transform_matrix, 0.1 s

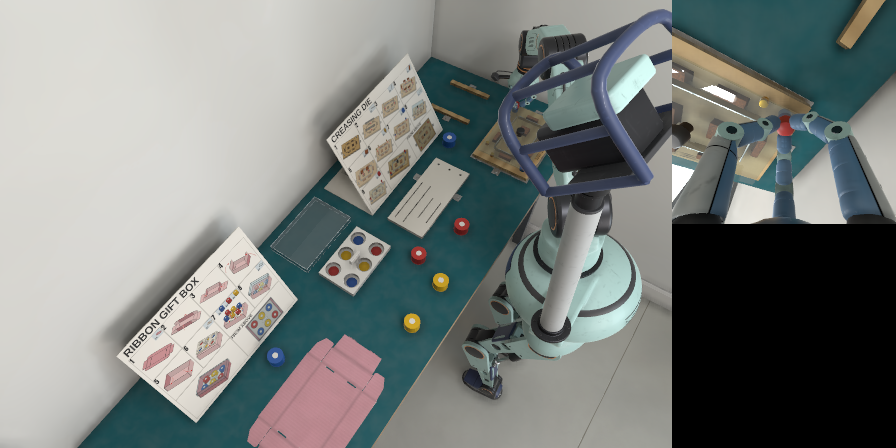R 330 -523 53, 0 -1 -100, -4 -100 1, 13, tips 0 -13 146, 14 8 146, -12 7 146. Base. Camera -56 859 1443, 37 -40 -84, -81 -59 -8
matrix: 0.999 -0.035 0.003 0.330 -0.035 -0.999 -0.010 -0.523 0.003 0.010 -1.000 0.053; gripper: 0.013; thumb: 0.000 -0.013 0.146; index: 0.014 0.008 0.146; middle: -0.012 0.007 0.146
base: 0.000 0.000 0.000

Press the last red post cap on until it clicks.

matrix: 0.999 -0.035 0.000 0.330 -0.035 -0.999 -0.008 -0.523 0.001 0.008 -1.000 0.046; gripper: 0.000; thumb: 0.000 0.006 0.135; index: -0.012 -0.006 0.127; middle: 0.013 -0.006 0.128
